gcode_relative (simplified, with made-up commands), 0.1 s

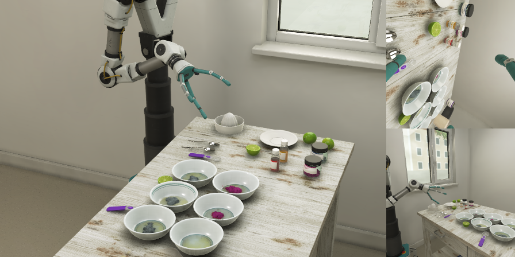R 517 -241 206, 89 -15 -44, 40 -24 89, 175, tips 0 -96 200, 83 48 200, -83 48 200. Camera 1860 -1783 1064, -61 66 -43, 74 67 -1

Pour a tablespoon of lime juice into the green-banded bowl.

G91 G1 X-12.1 Y26.9 Z-12.7 A5.5 B3.7 C-0.1 S174.9
